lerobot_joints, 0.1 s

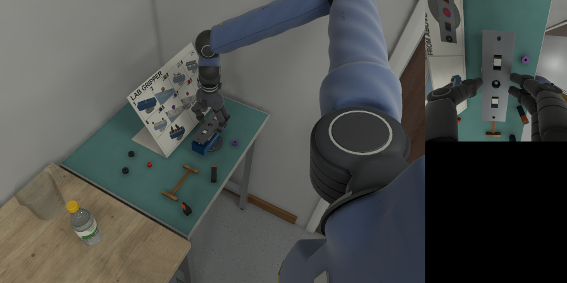R joints 78 111 -107 105 -62 -3 -63, 273 -844 118, -1 1 -100, -84 55 2, 53, tips 0 -38 176, 15 37 178, -15 37 178. Torso joints 918. Base. Camera 313 60 1071, -4 -65 -76, -100 5 0
{"j1.pos": 77.5, "j2.pos": 110.5, "j3.pos": -106.6, "j4.pos": 105.1, "j5.pos": -62.1, "j6.pos": -2.7, "j7.pos": -63.4, "grip.pos": 35, "thumb_x.pos": 0.0, "thumb_y.pos": -38.3, "thumb_z.pos": 176.4, "index_x.pos": 15.2, "index_y.pos": 36.8, "index_z.pos": 178.1, "middle_x.pos": -15.2, "middle_y.pos": 36.8, "middle_z.pos": 178.1, "t1.pos": 918.1, "forward.pos": 0.0, "left.pos": 0.0, "turn_left.pos": 0.0}

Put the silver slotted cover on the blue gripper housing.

{"j1.pos": 77.4, "j2.pos": 110.8, "j3.pos": -106.5, "j4.pos": 105.4, "j5.pos": -62.2, "j6.pos": -2.7, "j7.pos": -63.4, "grip.pos": 25, "thumb_x.pos": 0.0, "thumb_y.pos": -23.3, "thumb_z.pos": 172.8, "index_x.pos": 15.2, "index_y.pos": 24.5, "index_z.pos": 175.4, "middle_x.pos": -15.2, "middle_y.pos": 25.0, "middle_z.pos": 175.8, "t1.pos": 918.2, "forward.pos": 0.0, "left.pos": 0.0, "turn_left.pos": 0.0}
